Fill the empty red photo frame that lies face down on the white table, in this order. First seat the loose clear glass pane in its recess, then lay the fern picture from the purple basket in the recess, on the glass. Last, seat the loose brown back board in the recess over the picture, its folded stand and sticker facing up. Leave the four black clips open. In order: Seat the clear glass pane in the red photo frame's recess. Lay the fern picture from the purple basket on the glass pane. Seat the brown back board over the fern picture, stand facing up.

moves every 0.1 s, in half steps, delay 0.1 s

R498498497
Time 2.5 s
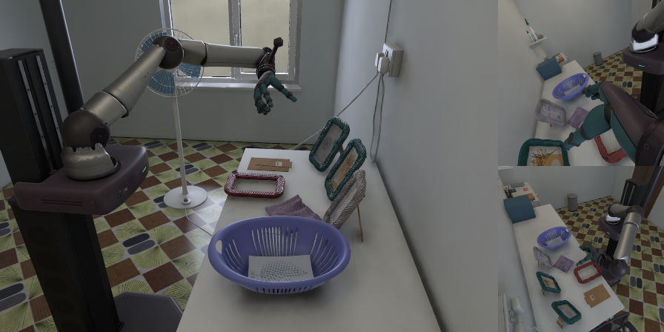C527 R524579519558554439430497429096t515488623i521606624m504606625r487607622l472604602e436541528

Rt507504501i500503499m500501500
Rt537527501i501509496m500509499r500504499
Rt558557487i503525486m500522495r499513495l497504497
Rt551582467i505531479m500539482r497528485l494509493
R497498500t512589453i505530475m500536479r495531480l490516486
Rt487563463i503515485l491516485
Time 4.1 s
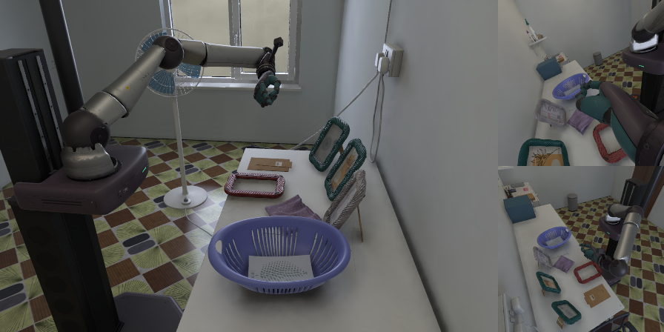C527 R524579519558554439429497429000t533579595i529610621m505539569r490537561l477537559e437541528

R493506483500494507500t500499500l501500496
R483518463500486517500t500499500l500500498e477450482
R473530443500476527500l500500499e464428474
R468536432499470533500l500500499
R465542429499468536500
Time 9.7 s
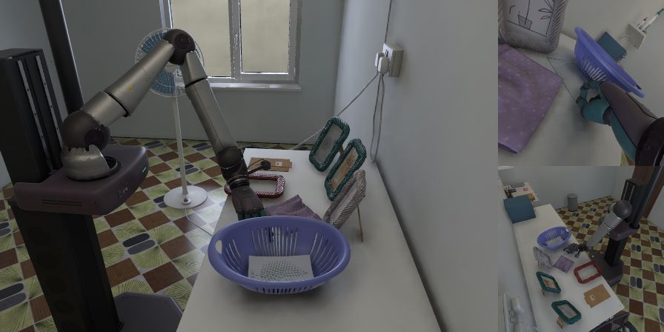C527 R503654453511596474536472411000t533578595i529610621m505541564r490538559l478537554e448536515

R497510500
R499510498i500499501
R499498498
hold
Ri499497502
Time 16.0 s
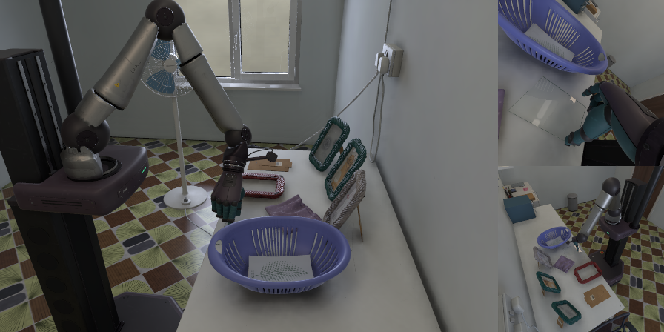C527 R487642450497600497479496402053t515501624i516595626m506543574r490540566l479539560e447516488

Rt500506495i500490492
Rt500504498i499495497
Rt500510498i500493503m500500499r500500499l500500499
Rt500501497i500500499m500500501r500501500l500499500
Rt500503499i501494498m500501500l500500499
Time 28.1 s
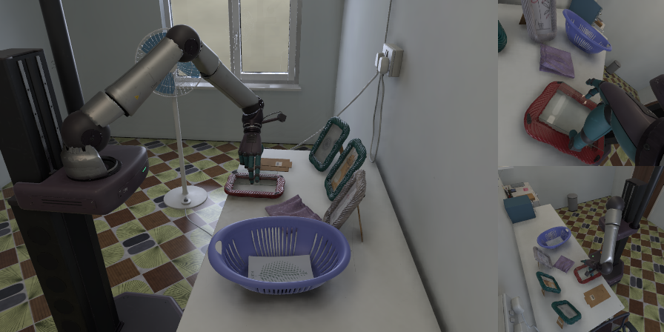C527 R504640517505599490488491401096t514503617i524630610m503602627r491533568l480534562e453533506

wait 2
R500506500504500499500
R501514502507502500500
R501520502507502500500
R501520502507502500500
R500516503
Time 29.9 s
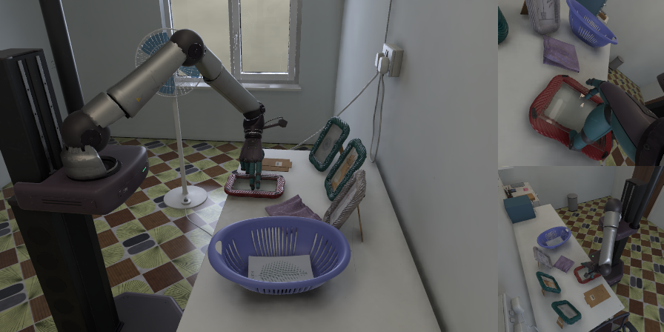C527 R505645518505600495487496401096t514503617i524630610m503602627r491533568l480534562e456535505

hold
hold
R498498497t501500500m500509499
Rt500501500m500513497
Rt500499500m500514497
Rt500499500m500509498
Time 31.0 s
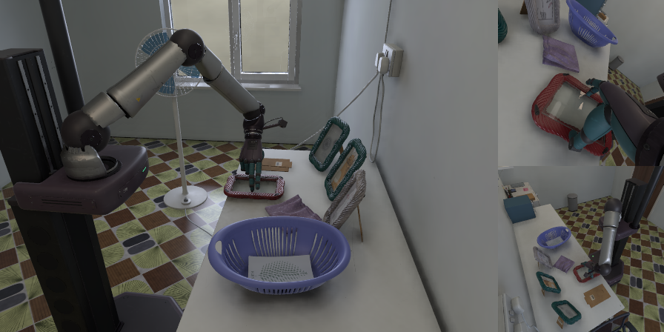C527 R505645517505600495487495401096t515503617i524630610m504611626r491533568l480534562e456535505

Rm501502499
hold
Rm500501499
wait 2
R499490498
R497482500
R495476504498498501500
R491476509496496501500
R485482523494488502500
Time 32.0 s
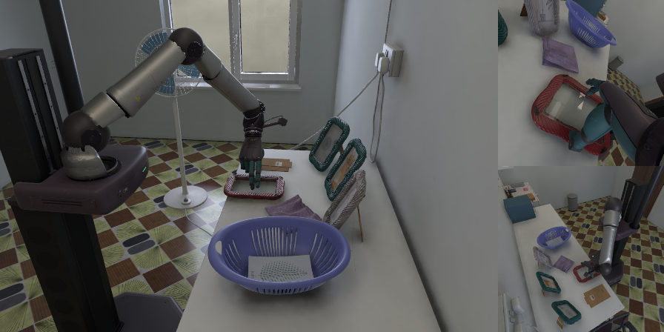C527 R505643518505600494487495401096t515503617i524630610m504612625r491533568l480534562e455533505

R478488538491480504500
R472494553488474507500
R468498558485470506500
R468498558485472506500
R472498550486474505500
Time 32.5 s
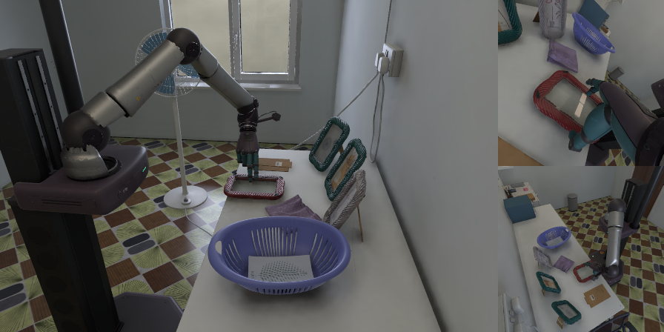C527 R500641526503599487502487401096t515503617i524630610m504612625r491533568l480534562e451536511

R482498533
hold
hold
R497498500500498500500
hold
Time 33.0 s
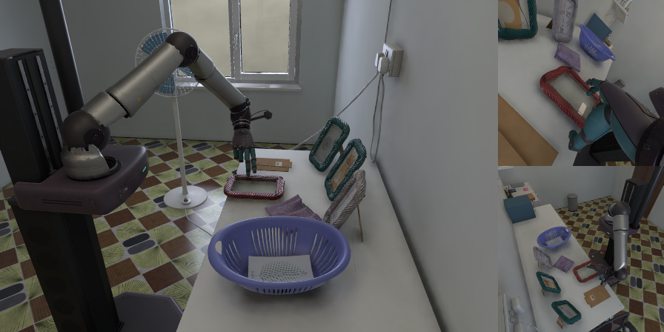C527 R498641532502598483512482402096t515503617i524630610m504612625r491533568l480534562e450537514

hold
Rt504503501i500501499
Rt530520503i501504496m500508498r500501504l501500501
Rt552545493i502509492m500519494r498511533l499502515
Rt552568474i502507493m500529488r493558554l490528540
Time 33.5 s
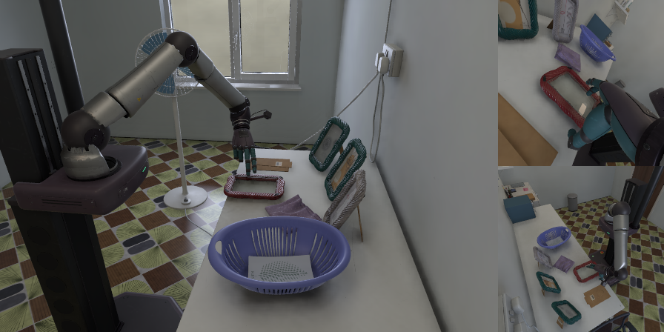C527 R497641532502598483512482402096t532512621i524633608m504616624r491533570l480534563e450537514

Rt520579456i502508491m501531482r492597534l479570534
Rt489563460i501505493m501518488r492599497l480585506
Rt483535477i501505495m500510491r499560477l486561484
Rt493510492i501501500m500502498l497520488
Rt498497505i501494507m500477514r501495504l499504496
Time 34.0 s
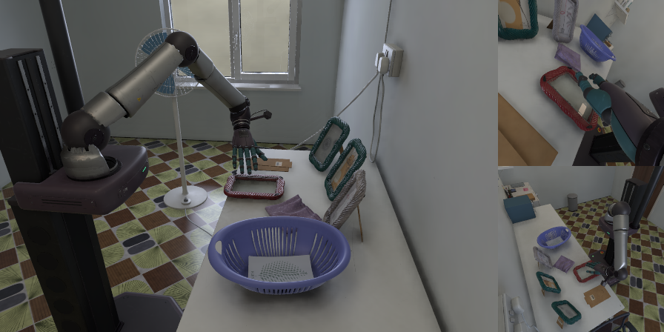C527 R497641532502598483512482402030t560602575i527644597m504650606r482641602l459618590e450537514

Rt493488514i502483516m500420515r503446521l503479513
Rt483482518i502478517m501394477r506403497l512437508
Rt477482513i501475516m501420442r507409455l518420477
Rt481488507r500448441l514443453
Rt489493502i500489505r499488461l508481459
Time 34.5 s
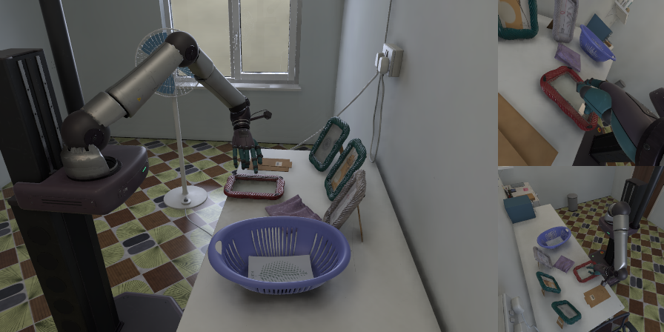C527 R497641532502598483512482402000t540583593i529617618m505540578r488539586l472543586e450537514

Rt495497501m500500493r502500485l503499483
Rt499498500i500498501m500500498r501501494l501501495
R499504498t500499501r501501497l501500497
R499516498t500499500
R499528498t500499500l500500499e502520513
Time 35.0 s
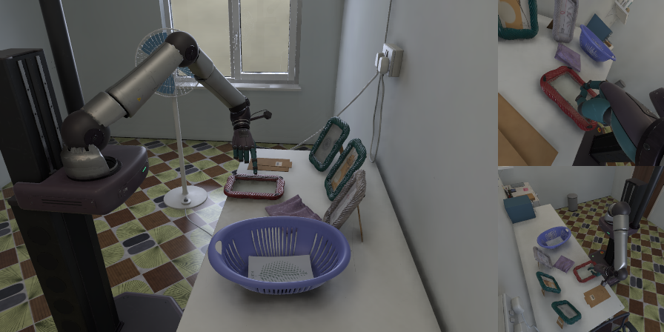C527 R497642532502598483512482402000t533579595i529610621m505540564r490537559l478537555e450538515

R497534500
R497528500
R496516498
hold
hold
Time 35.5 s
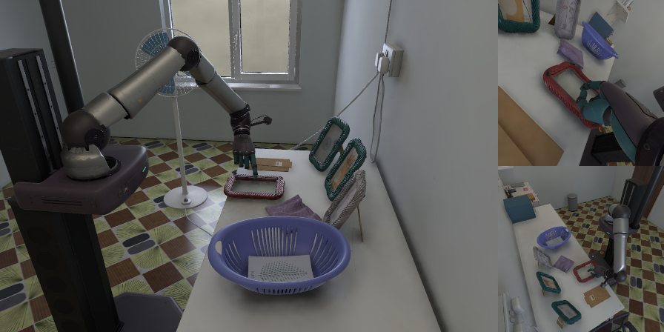C527 R498647532502598483512482402000t533578594i529610621m505540564r490538559l478537555e451541516

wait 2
R499500498
R499502498
R499506498
R497506500
R497508500
R497506500
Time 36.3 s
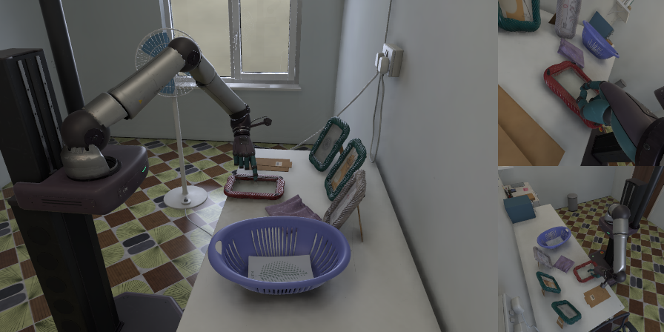C527 R497648532502598483512482402000t533578594i529610621m505540564r490538559l478537555e451542517

R499506498
R499506498
R499508498
R499508498
R499498498i500498501
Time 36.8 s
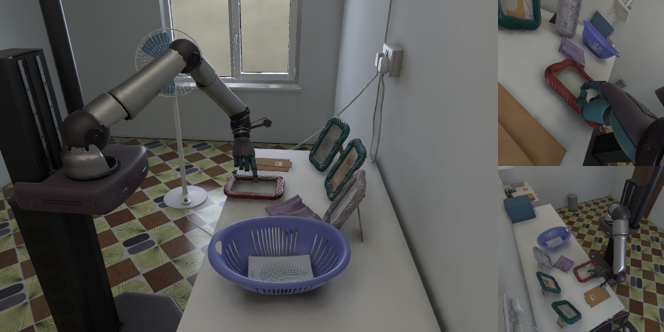C527 R497649532503598482512482402000t533578594i529612621m505540564r490538559l478537555e451543517

hold
Ri500497501
Ri500497501
hold
hold
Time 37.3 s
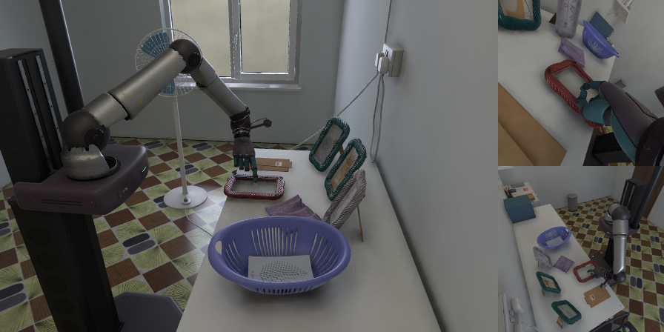C527 R498649532503598482512482402000t533578594i529610621m505540564r490538559l478537555e451543517

R498500497
R496502495i500497501
R497502492
R497504492
R497504492
R497504492
hold
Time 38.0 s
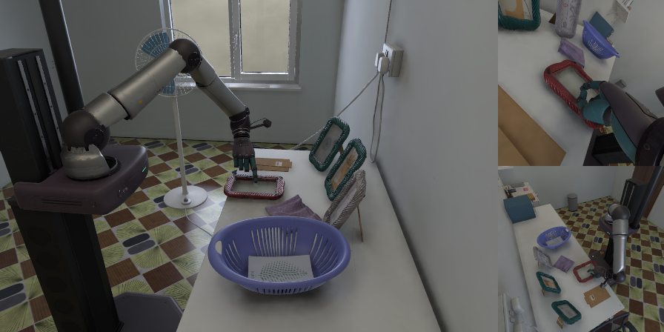C527 R497649531503598482512482402000t533578594i529609621m505540564r490538559l478537555e451542517

hold
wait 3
R498500497
R496498495
Ri499499501
R497498492i499499501
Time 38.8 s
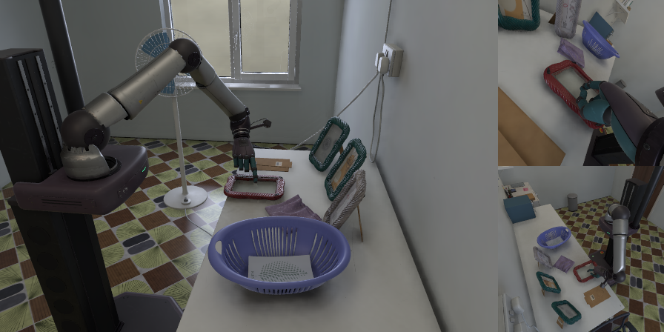C527 R497649531503598482512482402000t533578594i529609621m505540564r490538559l478537555e451542516

R497500492
R498500494
R498502494i500501500
R498502494
R497504492
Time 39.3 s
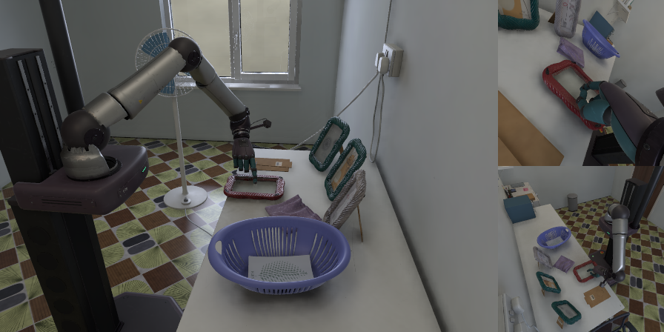C527 R497649530503598482512482402000t533578594i528609622m505540564r490538559l478537555e451541516

Ri500501499
hold
R498500497i500501499
Ri500500499
Ri500499500
hold
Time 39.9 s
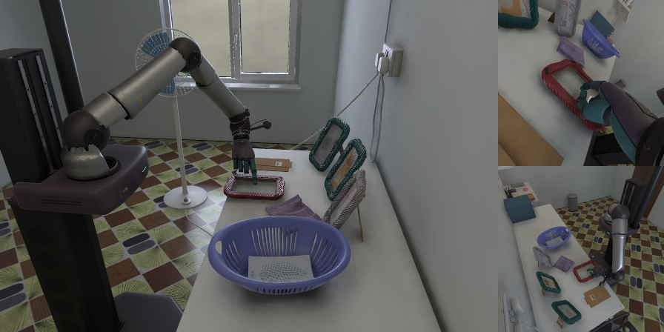C527 R497650529503598482512482402000t533578594i529610621m505540564r490538559l478537555e452541516

Ri500498501
R499490498
R499474498i500499501
R498454494500498500500
R498438484500494500500i500501500
R499432464501486502500
R500430438501474502500
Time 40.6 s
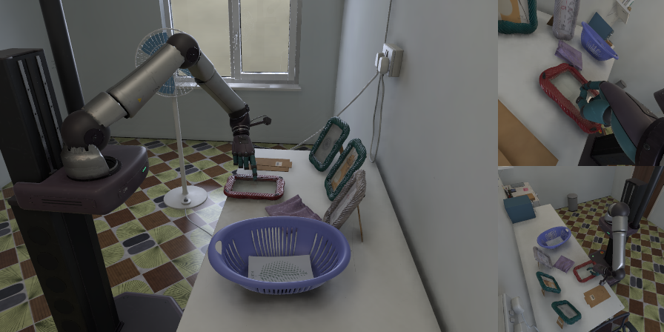C527 R497643528503598483514482403000t533578594i529609622m505540564r490538559l478537555e450535512

R502430414501464502500e461404437
R504426396501456502500e452396424
R502424387502452503500e442394414
R501424383502450503500
R501426383502450503500
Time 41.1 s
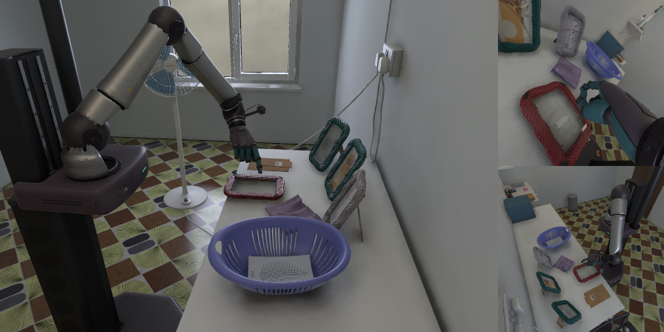C527 R498629510505599485540484410000t533578594i529610622m505540564r490538559l478537555e440514497

R500428381501450502500
R502434377501450502500
R501446373503450500500
R502462367504450502500
R502478360502452503500
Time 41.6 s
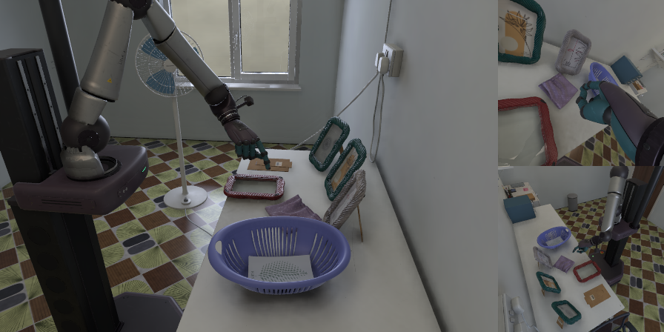C527 R499616486509599489569487429000t533578594i529610622m505540564r490538559l478537555e425499477

R501492356501454502500
R502502353501454502500
R499508362503458500500
R498510378503464500500
R495510395501468502500
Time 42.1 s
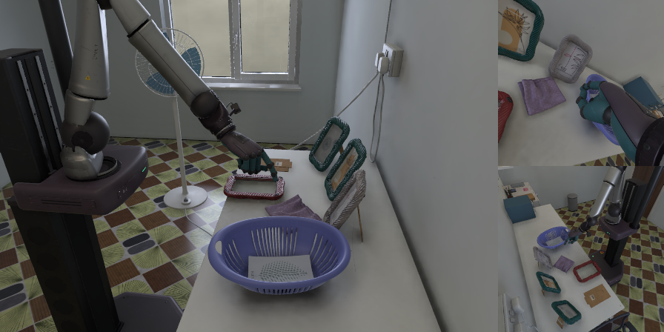C527 R501615458510599494588488454000t533578594i529610622m505540564r490538559l478537555e418496466

R496508406501472502500
R498508415501474502500
R500508421501476502500
R500506426501476502500
R500506426501476502500
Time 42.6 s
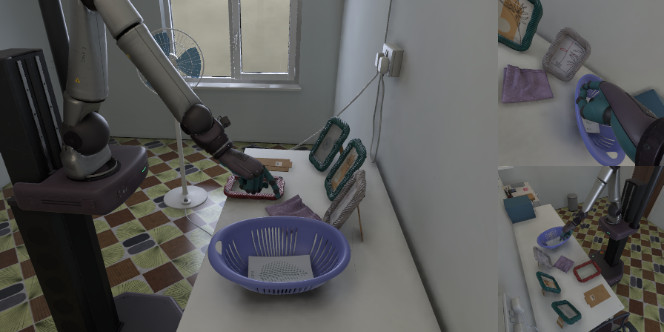C527 R500617440509600497595490471000t533578594i529610622m505540564r490538559l478537555e418497452

R501504423500476500500
R500504418502476499500
R500504416502476499500
R500506408502474499500
R501506403502472499500
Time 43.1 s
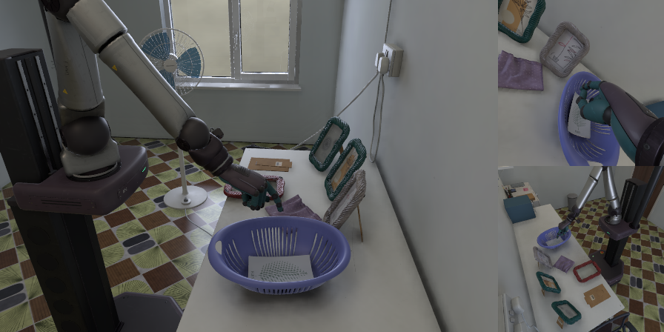C527 R501619425508600499599491488000t533578594i529610622m505540564r490538559l478537555e412502427

R501506406502474499500
R499504417502476499500
R498502442
R498500470500492500500
hold
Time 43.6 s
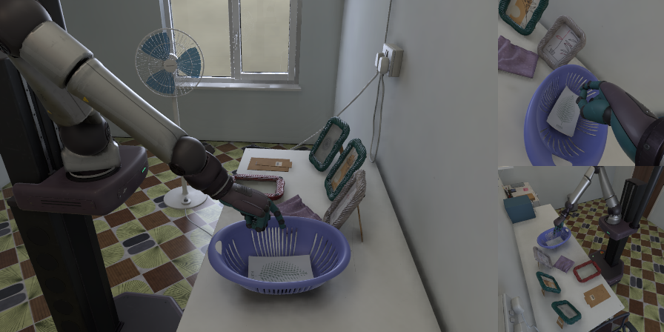C527 R501620408509600501600491504000t533578594i529610622m505540564r490538559l478537555e403513406

hold
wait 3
R500500503
R501500504
hold
hold
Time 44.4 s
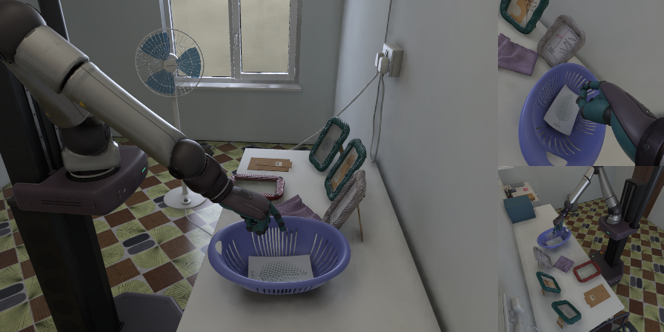C527 R501620408508600501600492504000t533578594i529610622m505540564r490538559l478537555e403513406

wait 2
Rt500497504i499500500
Rt498480520i495499501m500501502
Rt492454530i491498502m501501505r500500502l501500501
Rt488429526i490496502m501501507r500502505l501501503
Rt486433512i492496501m501503508r500501504
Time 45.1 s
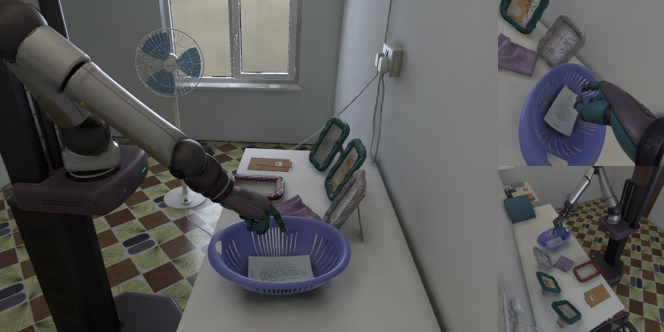C527 R501620408508600501600492504010t529550619i522609623m506541567r490538560l478537555e403513406

Rt488451499m500502505r500501503l501500502
Ri498500500m500502503l500500501
Ri499500500r500501501l500500501
Rt499496499r500501501
Rr500501501l501501501
